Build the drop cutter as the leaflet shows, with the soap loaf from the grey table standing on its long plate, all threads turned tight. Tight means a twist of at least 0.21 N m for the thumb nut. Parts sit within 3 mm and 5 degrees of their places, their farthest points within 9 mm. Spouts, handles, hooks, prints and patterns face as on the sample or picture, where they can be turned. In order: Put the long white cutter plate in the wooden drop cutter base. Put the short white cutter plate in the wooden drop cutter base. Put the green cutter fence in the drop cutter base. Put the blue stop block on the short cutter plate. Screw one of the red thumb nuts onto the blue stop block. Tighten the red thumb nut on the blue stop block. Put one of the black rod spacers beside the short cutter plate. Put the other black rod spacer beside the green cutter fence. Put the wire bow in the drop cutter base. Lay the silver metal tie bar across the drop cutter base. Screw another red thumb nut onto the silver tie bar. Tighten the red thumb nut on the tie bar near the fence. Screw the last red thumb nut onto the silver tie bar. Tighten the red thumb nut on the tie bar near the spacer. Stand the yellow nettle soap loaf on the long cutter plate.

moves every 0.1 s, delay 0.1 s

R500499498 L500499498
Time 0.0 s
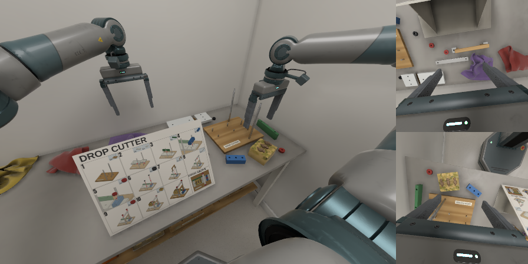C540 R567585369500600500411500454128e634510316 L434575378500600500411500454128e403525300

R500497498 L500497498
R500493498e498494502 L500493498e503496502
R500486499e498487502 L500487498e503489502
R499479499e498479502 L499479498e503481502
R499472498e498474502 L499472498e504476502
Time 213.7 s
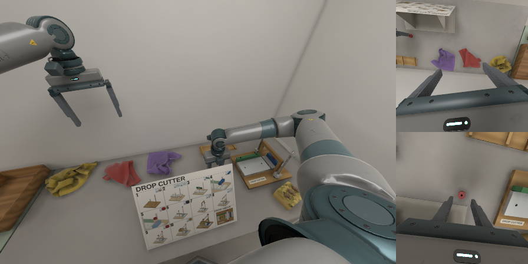C540 R526670362500600500596499527056e607576353 L408575358500600500411500454128e376525281

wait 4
R500499500
hold
hold
hold
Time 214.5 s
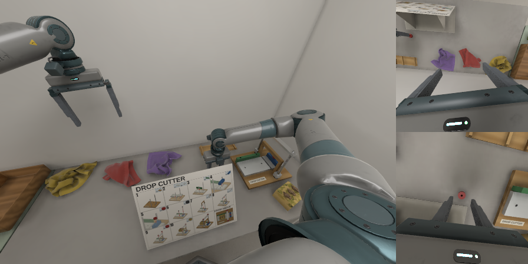C540 R526670362500600500596500527056e606576353 L408575359500600500411500454128e376526281

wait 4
R499511499e495504502
R499523499e493509502
R499534499e490515502
R499538499e490516502
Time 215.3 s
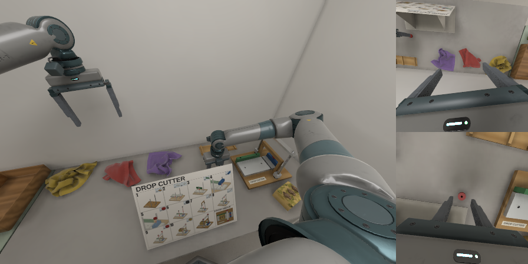C540 R526674362500600500596500527056e606577353 L408575359500600500411500454128e376526281

R499536499
R500531499
R500521499
hold
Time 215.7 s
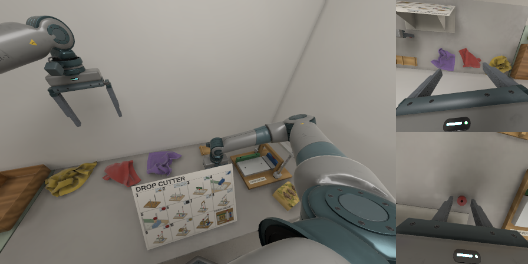C540 R526685362501600500596499527056e603582353 L408575358500600500411500454128e376526281

R499504498500500501500
hold
hold
hold
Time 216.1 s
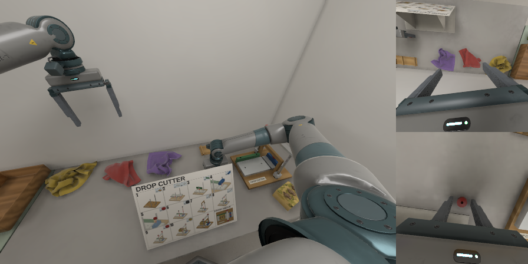C540 R526687362500600500596500527056e602583353 L408575358500600500411500454128e376525281

R500498499500500500460
hold
hold
hold
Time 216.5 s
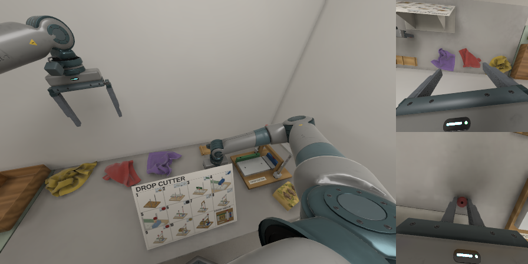C540 R526687362500600500596500527030e603583353 L408575359500600500411500454128e376525281

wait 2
R500490499
R501480499
R508471500
R518465501500501500500
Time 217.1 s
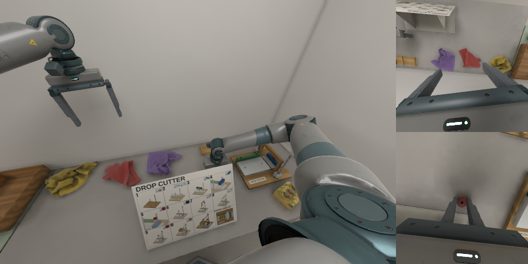C540 R526684362500600500596500527030e603582353 L408575358500600500411500454128e376525281

R533461503500502500500
R544456505500503500500
R553454506500503500500
R556452506500503500500
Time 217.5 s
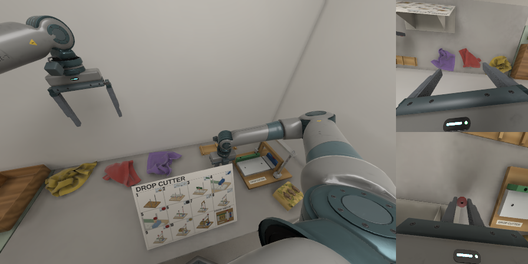C540 R536672364499600500597501525030e613575349 L408575358500600500411500454128e376525281

R558452505500503499500
R558452505500504499500
R558452504500504499500
R559452503500504499500
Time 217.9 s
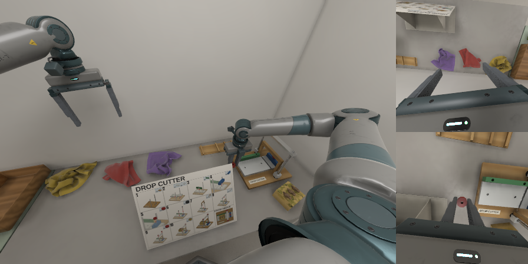C540 R554657366499600500598500522030e628566338 L407575359500600500411500454128e376526281

R560452502500504500500
R560452500500504500500
R560453499500504500500
R560453497500504499500
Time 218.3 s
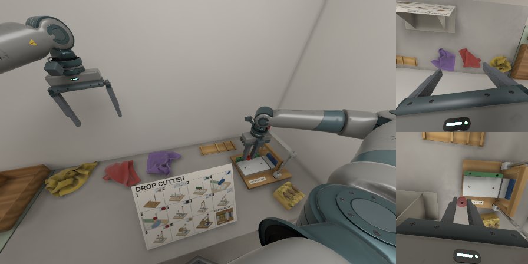C540 R572643367499600501598501517030e641559323 L407575359500600500411500454128e376526281

R561455495499505499500
R562455493499505499500e524493454
R563458491500506500500e521496453
R564460491500506500500
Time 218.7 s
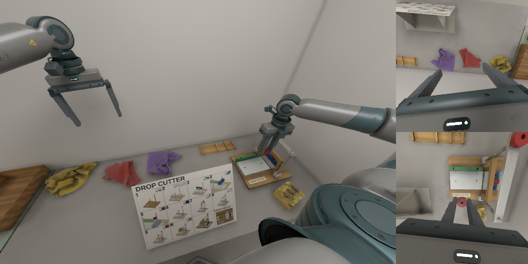C540 R591629367500600500599500512030e650554308 L407575359500600500411500454128e375526281

R565465490500507500500
R563471489500507499500
R554480490500507499500
R541491492500506499500
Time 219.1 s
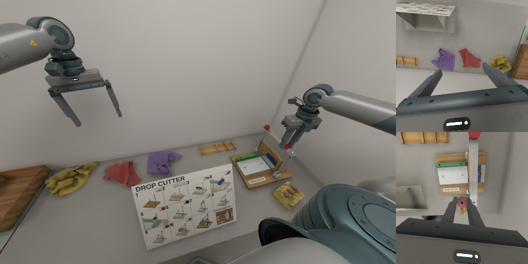C540 R611618364499600500600501505030e656554293 L407575359500600500411500454128e375526281

R526504495
R514513497
R506513498
hold
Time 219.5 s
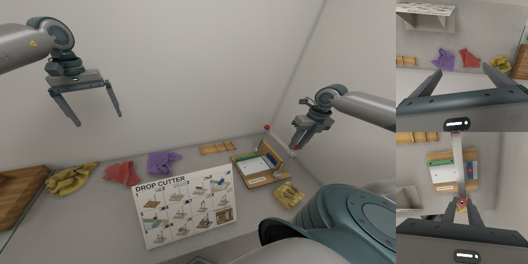C540 R620620363500600500600500501030e657553286 L407575359500600500411500454128e375526281

hold
hold
hold
hold
hold
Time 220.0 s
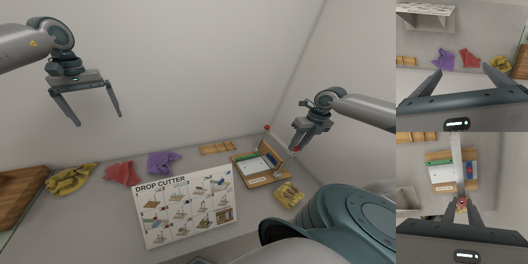C540 R620621363500600500600500501030e658553286 L407575359500600500411500454128e375526281

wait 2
R500499498
R500500498500501500500
R500502498
R500504498
R499505498e499504504
R499506498
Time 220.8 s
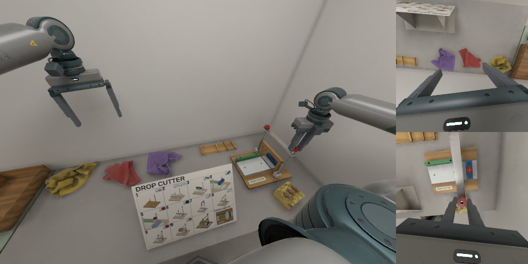C540 R620622363500600500600500500030e658553286 L407575359500600500411500454128e375526281

R499506499500500500500
R500506499
R499505499
hold
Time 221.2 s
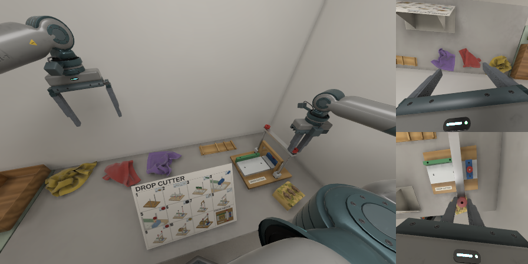C540 R620624363500600500600500500030e657553286 L407574359500600500411500454128e375526282

hold
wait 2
R500499499
hold
hold
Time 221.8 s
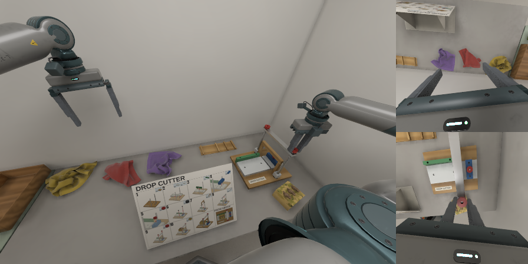C540 R620624363500600500600500500030e658553287 L407575359500600500411500454128e376526282

hold
R500499499500500500500
hold
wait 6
R499501499500512500500
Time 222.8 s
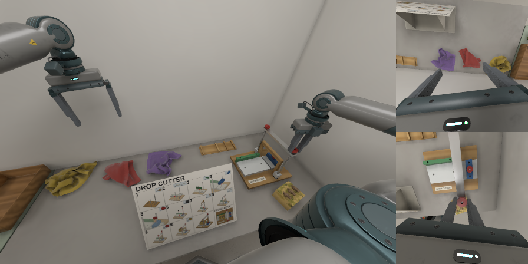C540 R620624363500600500600500500030e658553286 L407575359500600500411500454128e376526282

R499503499500525500500
R499503499500544500500
R500503499501559500500e500501501
R500503499501569500500
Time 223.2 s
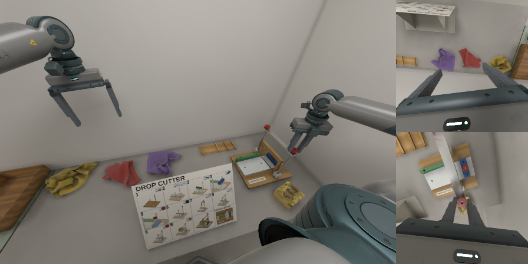C540 R620624363500600499596499473030e658553287 L407575359500600500411500454128e376526282

R500503498501574500500
R500503498500575500500e500501501
R500503498500576500500
R500503498500576500500
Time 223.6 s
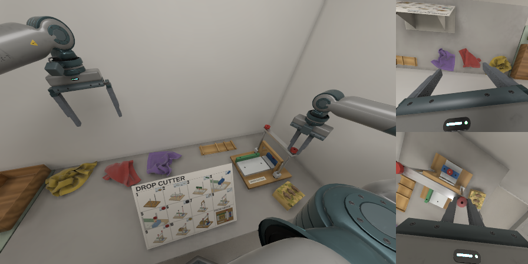C540 R620624363500600500550500413030e658552286 L407575359500600500411500454128e376526282

R500503498500577500500e500501501
R500503498500577500500
R499503498500577500500
R499503498500576500500e500501501
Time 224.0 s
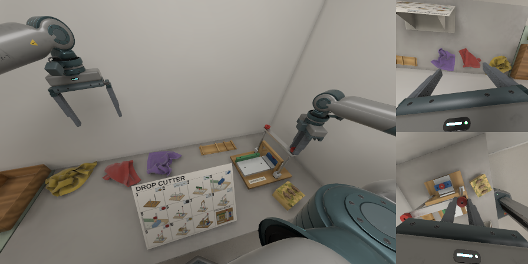C540 R621624363500600500471500404030e658552286 L407575359500600500411500454128e376526282

R499503498500576500500
R499503498500576500500e500502501
R499503498500577500500
R499503498500577500500e500501501
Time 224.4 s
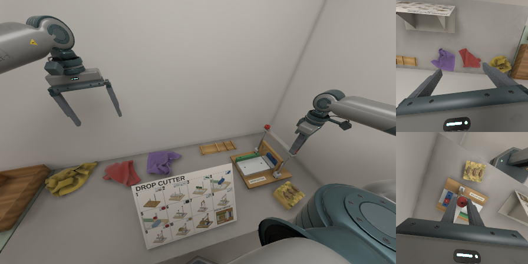C540 R620624363500600500411500455030e658552286 L407574359500600500411500454128e376526282

R499503498500577500500
R499503498500576500500e499503504
R499503498500576500500
R499503499500576500500
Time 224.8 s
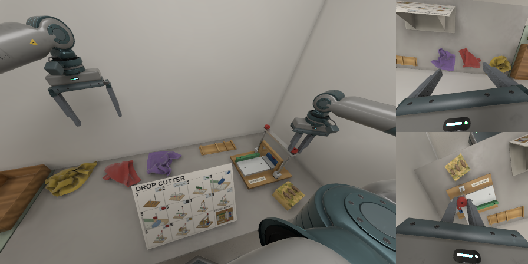C540 R620624363500600500410500543030e658553286 L407575359500600500411500454128e376526282

R499503499500576500500e499500504
R499503499500577500500
R499503499500577500500
R499503499500577500500e499500504
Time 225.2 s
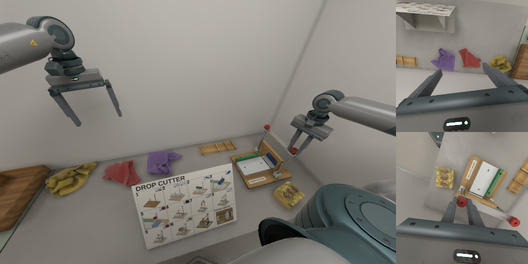C540 R620624363500600500469500595030e658552286 L407575359500600500411500454128e376526282

R499503499500576500500
R499503499500576500500e500503502
R499503499500572500500
R499503499500554500500
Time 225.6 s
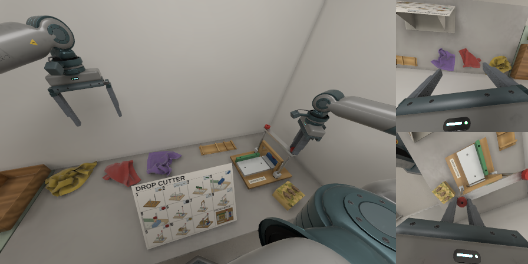C540 R620624363500600500538500592030e658552286 L407574359500600500411500454128e376526282

hold
hold
R499503499500505501500
hold
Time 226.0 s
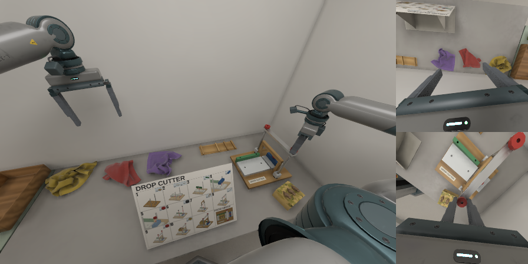C540 R620624363501600500569499573030e658552287 L407574359500600500411500454128e376526282

hold
R499501499500498500510
R499500499500491500500
R499499498500472500500
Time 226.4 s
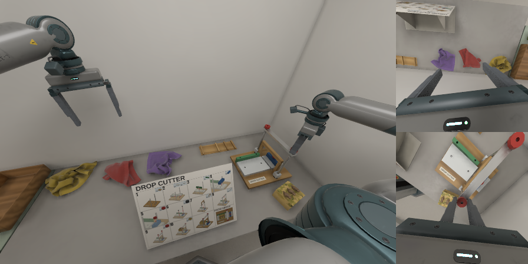C540 R620624363500600500568500574040e657552287 L407574359500600500411500454128e376526282

R499497498500452500500e500501501
R499497497500436500500
R499498497500428500500e500504502
R500498498500425500500
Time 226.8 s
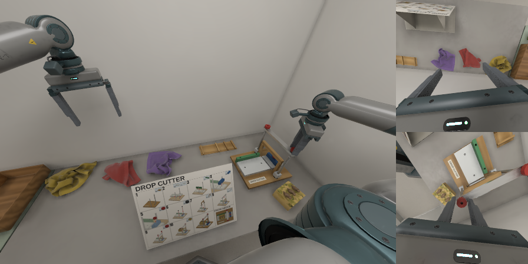C540 R620624363500600500527500596040e657552286 L407574359500600500411500454128e375525281

R500499498500424500500
R500499498500423500500e499500503
R500499498500423500500
R499499498500423500500
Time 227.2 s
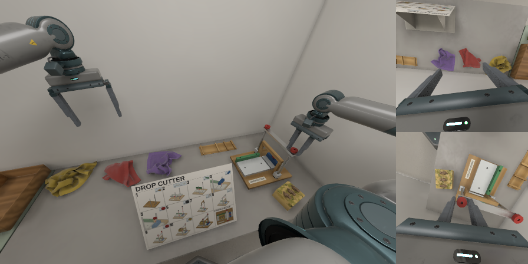C540 R620624362500600500448500586040e658552286 L407575359500600500411500454128e375526281

R500499498500423500500e499501504
R500499498500423500500
R500499499500423500500e500503502
R500499499500424500500
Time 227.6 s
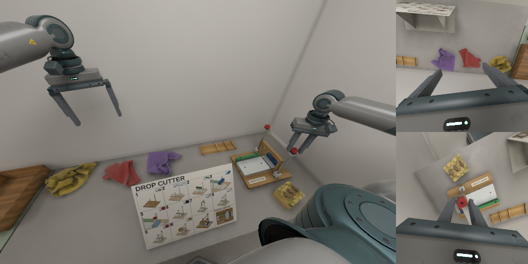C540 R620624362500600500402500520040e658552286 L407574359500600500411500454128e375525281

R500499499500424500500
R500499498500424500500e500502502
R500498498500423500500
R500498499500423500500
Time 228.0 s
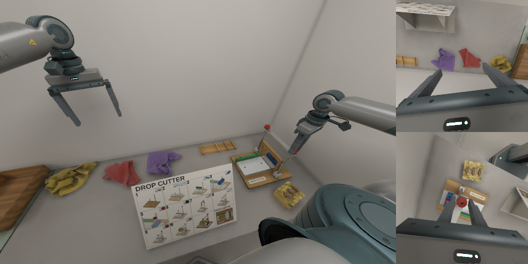C540 R620624362500600500425499434040e658553286 L407574359500600500411500454128e375526281

R500499499500423500500e500501502
R500499499501423500500
R500499499501424500500
R500498499501424500500e500503502
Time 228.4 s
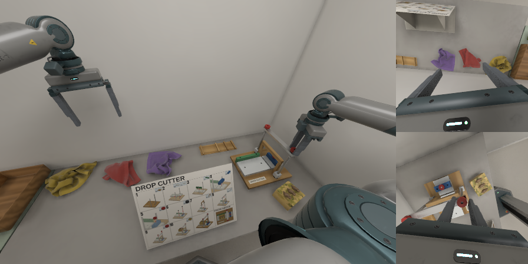C540 R620624363500600500487500401040e658552286 L407574359500600500411500454128e375526281

R499499499500424500500
R499499499500423500500
R499499499500423500500
R499499499500423500500e499500504
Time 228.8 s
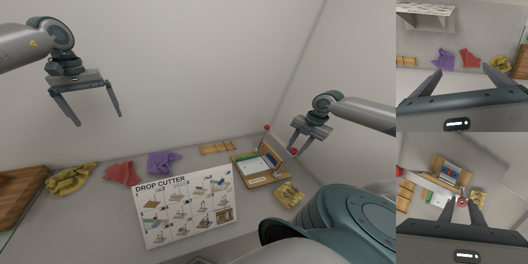C540 R620625363500600499571500429040e657553286 L407575359500600500411500454128e375526281

R499498499500423500500
R499499498500423500500e500503502
R499498498500427500500
R499499498500446500500
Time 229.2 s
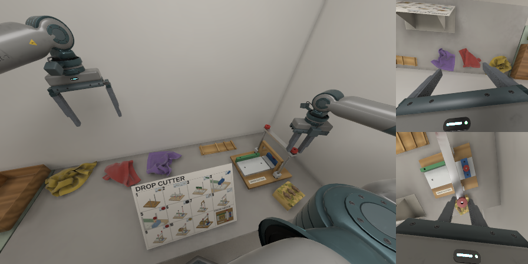C540 R620624363500600499600500494040e657553286 L407575359500600500411500454128e375526281

hold
hold
hold
hold
